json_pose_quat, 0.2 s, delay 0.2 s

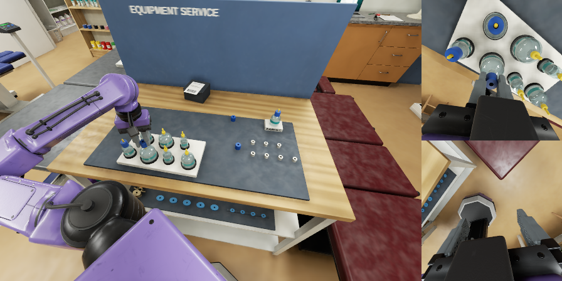R 401 -300 212, 0 0 -100, -8 -100 0, 94. L 256 497 121, 0 1 -100, 80 -60 0, 23. Base. Head 41 48. Camera 110 52 570, 51 44 -74, 65 -76 0
{"right": {"position": [0.401, -0.300, 0.212], "rotation": [0.002, 0.999, -0.038, -0.001], "gripper": 0.094}, "left": {"position": [0.256, 0.497, 0.121], "rotation": [0.002, -0.895, -0.447, -0.002], "gripper": 0.023}, "base": [0.000, 0.000, 0.000], "head": [0.712, 0.833]}

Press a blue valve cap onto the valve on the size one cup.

{"left": {"position": [0.255, 0.496, 0.096], "rotation": [0.002, -0.895, -0.447, -0.003], "gripper": 0.000}}
